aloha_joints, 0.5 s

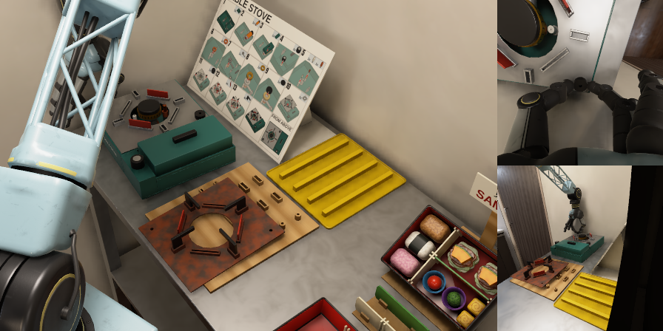R joints -19 58 36 80 -38 55 -98, 659 516 97, 0 0 -100, -96 29 0, 24, tips 0 -24 175, 30 107 170, 0 24 178, -30 107 170. Torso joints 590. Camera -116 -457 969, 61 41 -68, 56 -83 1
[-0.337, 1.013, 0.631, 1.396, -0.665, 0.951, -1.716, 0.16, 0.000, -0.024, 0.175, 0.030, 0.107, 0.170, 0.000, 0.024, 0.178, -0.030, 0.107, 0.170, 0.590]

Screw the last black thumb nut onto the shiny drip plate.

[-0.271, 1.066, 0.762, 1.392, -0.796, 1.008, -2.346, 0.13, 0.000, -0.022, 0.174, 0.030, 0.123, 0.158, 0.000, 0.017, 0.176, -0.030, 0.123, 0.158, 0.590]
